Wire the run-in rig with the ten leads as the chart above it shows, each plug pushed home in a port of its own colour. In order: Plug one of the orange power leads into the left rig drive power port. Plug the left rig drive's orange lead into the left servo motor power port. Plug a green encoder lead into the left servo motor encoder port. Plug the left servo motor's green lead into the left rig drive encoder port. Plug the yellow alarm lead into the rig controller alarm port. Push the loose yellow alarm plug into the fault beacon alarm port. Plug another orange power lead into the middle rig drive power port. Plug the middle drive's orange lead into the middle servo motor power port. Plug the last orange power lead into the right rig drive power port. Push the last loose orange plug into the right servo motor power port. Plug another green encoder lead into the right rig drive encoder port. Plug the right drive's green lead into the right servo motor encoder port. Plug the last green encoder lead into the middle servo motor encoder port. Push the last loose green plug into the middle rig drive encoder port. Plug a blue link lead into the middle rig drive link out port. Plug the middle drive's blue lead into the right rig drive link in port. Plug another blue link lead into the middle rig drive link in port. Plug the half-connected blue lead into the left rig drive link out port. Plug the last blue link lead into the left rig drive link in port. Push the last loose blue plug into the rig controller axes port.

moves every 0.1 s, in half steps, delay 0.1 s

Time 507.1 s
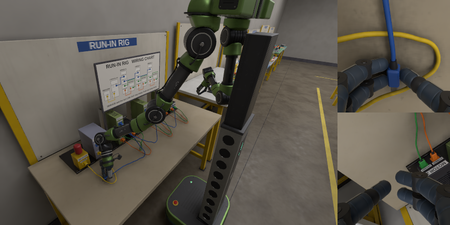C530 R579650605462591518415474454006t500488646i512511646m488511647e601614504 L419707411487599491560501420011t500515646i512485646m488487647e489605431

L527490520t500481492i500513496m500515494
L537470530
L541452535502502499500i500513495m500516493
L536438538510516493500t500488495i500509496m500512495
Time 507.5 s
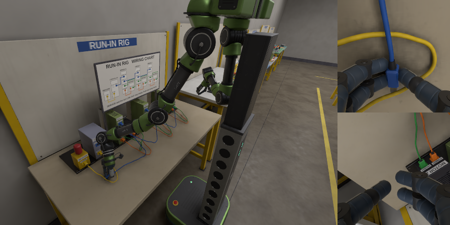C530 R578650605462591519415474454006t500488646i512511646m488511647e601614504 L423705413487599491561500420008t500512645i512485646m488488647e497609432

L529434539519532489500t500487494i500510496m500513495
L519436536532552483500t500485493i500511495m500514494
L511442534542566483500t500483492i500513495m500516493
L507446532551574485500
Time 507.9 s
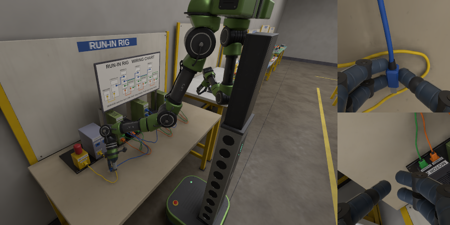C530 R579650605462591518415474454006t500488646i512511646m488511647e601614504 L427695420493600503546506411008t500512645i512485646m488488647e505612432

L504450532554578489500t500488495i500509497m500512495
L502452533558578494500
L502452533560576500500
L502454533564574505500
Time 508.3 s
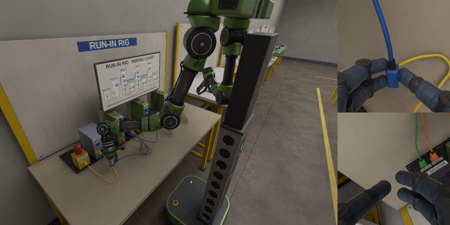C530 R579650605462591518415474454006t500488646i512511646m488511647e601614504 L428687426506594533509532406009t500512645i512485646m488488647e507612430

L502454533566570511500
L502458533564564515500
L503462530560556518500
L502468526552544516500
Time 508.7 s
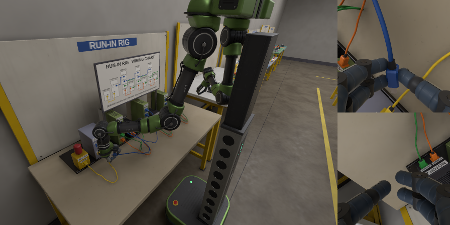C530 R579650605462591518415474454006t500488646i512511646m488511647e601614504 L428680432519579558474561425009t500512645i512485646m488488647e506612427

L503476520541532515500i500510496
L504484512526520511500
hold
hold
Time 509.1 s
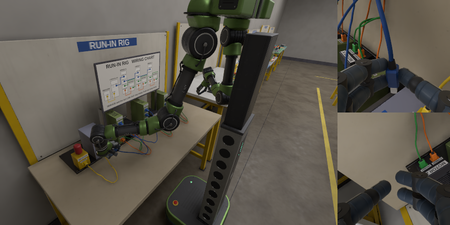C530 R579650605462591518415474454006t500488646i512511646m488511647e601614504 L428677435525567570458572445008t500512645i512485646m488488647e505611425

L503498500503500500500
hold
hold
hold
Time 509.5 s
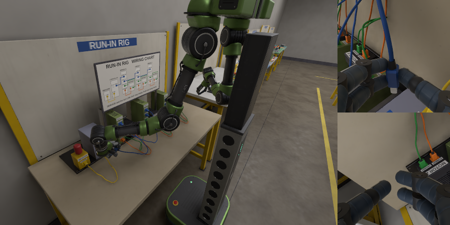C530 R579650605462591518415474454006t500488646i512511646m488511647e601614504 L428677436525566571457573447008t500512645i512485646m488488647e505611425

L503498500
L505498504 B500502500
L508498507 B500504500
L509498508 B500505500
L510500510 B500506500
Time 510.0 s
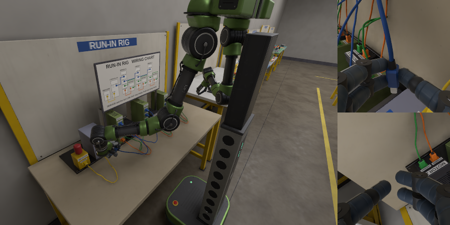C530 R578650604462591518415474454006t500488646i512511646m488511647e600614503 L428676436525566571457573447008t500512645i512485646m488488647e505611424

L512500513 B500508500
L516500518 B500510500
L517498520 B500510500
L519498523 B500511500
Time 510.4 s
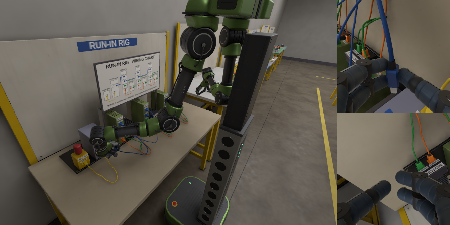C530 R576650602462591518415474454006t500488646i512511646m488511647e598614500 L428676435525566571457573447008t500512645i512485646m488488647e505612423

L522498523 B501513500
L525498527 B501514500
L525500527 B500515499
L525500531t500489495 B500515499
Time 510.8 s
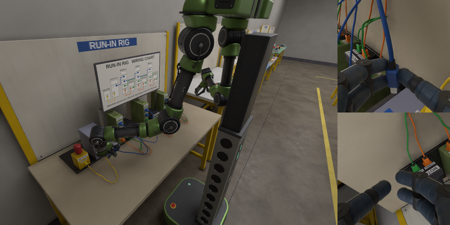C530 R573650598462591518415474454006t500488646i512511646m488511647e595614496 L428676435525566570457573447008t500512645i512485646m488488647e505613420

L528500531 B500516500
L529498533 B501516500
L531498535 B500517500
L529498536 B501518500
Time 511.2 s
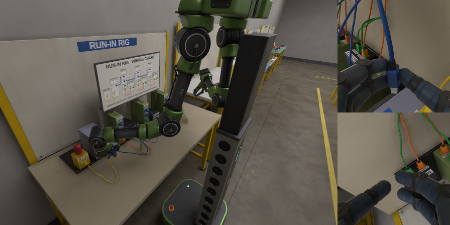C530 R569650592462591519415474454006t500488646i512511646m488511647e591614491 L428676435525566570457573447009t500513645i512486646m488488647e506614416

L529500536 B500518500
L531498535 B501518500
L531498535 B500518500
L532498536 B500518500
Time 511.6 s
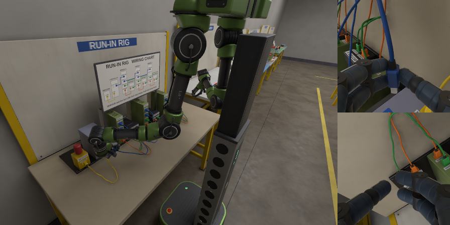C530 R564650586462591519415474454006t500488646i512511646m488511647e586614485 L428676435525566570457573447009t500513645i512486646m488488647e506615411

L530498537 B500517499
L531500535 B501517499
L531498534 B501516500
L527500532 B500516500
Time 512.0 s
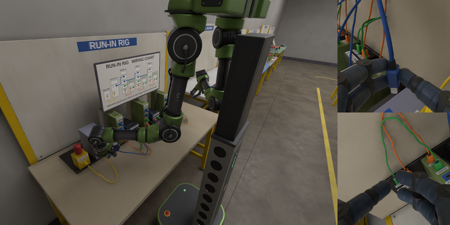C530 R560650581462591519415474455006t500488646i512511646m488511647e582614479 L428676435525566570457573447009t500513645i512486646m488488647e507615407

L527498532 B500515500
L526498528 B500514500
L526498525 B501513500
L524498525 B500512500
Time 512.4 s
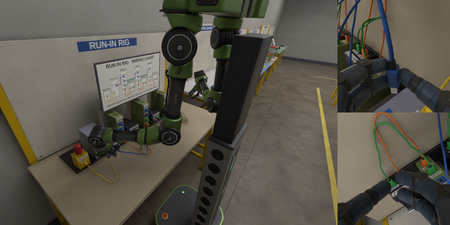C530 R556650576462591519415474454006t500488646i512511646m488511647e578614475 L428676435525566570457573447009t500513645i512486646m488488647e507615402

L521498524 B500511500
L518498521 B500510500
L519498518 B501509500
L515500516 B500507500
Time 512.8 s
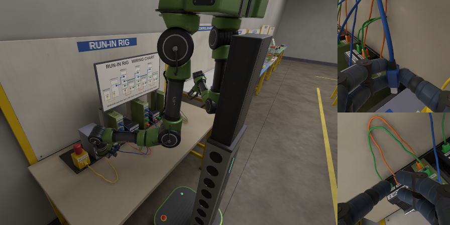C530 R554650573462591519415474455006t500488646i512511646m488511647e576614471 L428676435525566570457573447009t500513645i512486646m488488647e507615399

L512500513 B500506500
L510498510 B500505500
hold
L505498504
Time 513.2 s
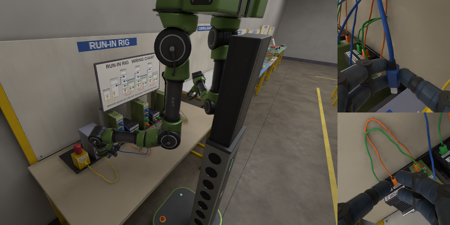C530 R552650571462591519415474454006t500488646i512511646m488511647e574614470 L428676436526566570457573447009t500513645i512486646m488488647e507615397

hold
hold
hold
hold
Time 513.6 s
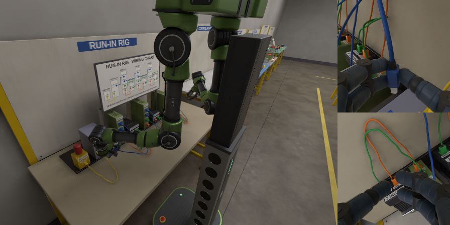C530 R552650571462591519415474455006t500488646i512511646m488511647e574614470 L429676436525566570457573447009t500513645i512486646m488488647e507615397

hold
hold
R502502499 L502498499
R502510499e500510500 Le502510499
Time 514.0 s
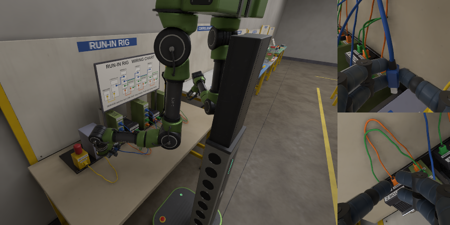C530 R552650571462591519415474454006t500488646i512511646m488511647e574614470 L429676436526566571457573447009t500513645i512486646m488488647e507615397

R502518499e500518500 Le503518500
R502526499e500528500 L502498499e503528500
R502530499e500534500 Le503534500
R502538499e500542500 L502496499e503540500
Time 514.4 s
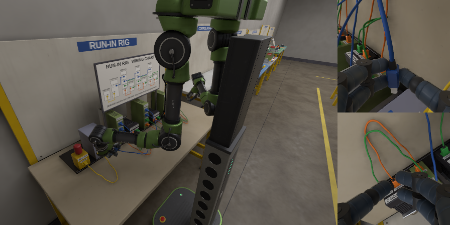C530 R552654571462591518415474455006t500488646i512511646m488511647e574617470 L429676436525566570457573447009t500513645i512486646m488488647e508619397

R502544499e500548500 Lt500489496e503546500
R502550499e500552500 Le500552500
R502554499e500556500 Le500556500
R502556499e500558500 Le497558500
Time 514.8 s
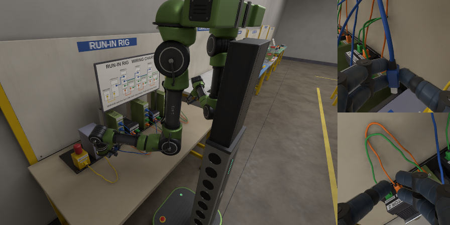C530 R552662571462591519415474454006t500488646i512511646m488511647e574625470 L429676436525566570457573447009t500513645i512486646m488488647e508626397

R502558499e500558500 Le496558501
R502558499e500558500 Le496558501
R502556499e500558500 Le493558500
R502554499e500558500 L502500499e491558502
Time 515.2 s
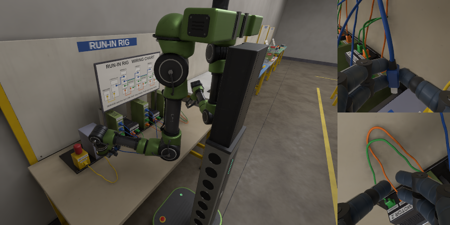C530 R552671571462591519415474454006t500488646i512511646m488511647e574634470 L429676436525566570457573447009t500513645i512486646m488488647e507635397

R502552499e500556500 Le491556502
R502546499e500550500 Le490550500
R502542499e500544500 Le491544502
R502534499e500536500 Le491536502
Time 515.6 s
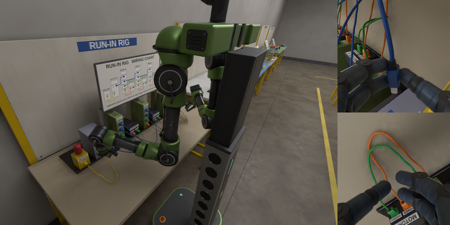C530 R552679571462591519415474454006t500488646i512511646m488511647e574642470 L429676436525566570457573447009t500513645i512486646m488488647e506644397

R503528498e500528500 L502500499e493528500
R503520498e500520500 Le496520501
hold
R502506499
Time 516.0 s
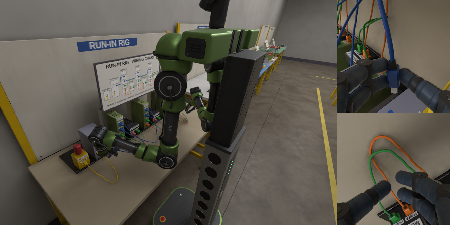C530 R552682571462591519415474454006t500488646i512511646m488511647e574646470 L429676436525566571457573447009t500513645i512486646m488488647e505647397

hold
hold
L498502501509500496500
L494504505522500489500
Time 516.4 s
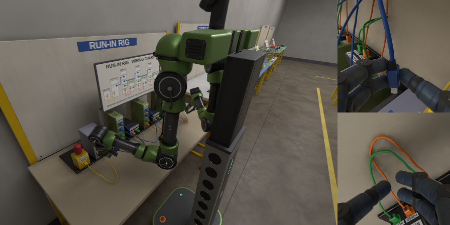C530 R552683571462591519415474454006t500488646i512511646m488511647e574646470 L429676436526566571457574448009t500513645i512486646m488488647e505648397

L488508511537498480500
L482510516550498473500
L478512521561498465500
L472514523570498460500
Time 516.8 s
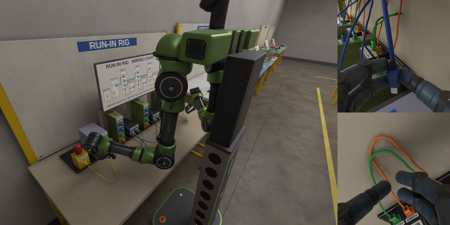C530 R552683571462591519415474454006t500488646i512511646m488511647e574646470 L426677439532544584468588466009t500513645i512486646m488488647e500647397

L472514526575498457500t500487495i500511496m500513495
L470516527575498457500t500485494i500512495m500514494
L461516534559498466500t500484493i500513494m500515493
L451518541542500476500
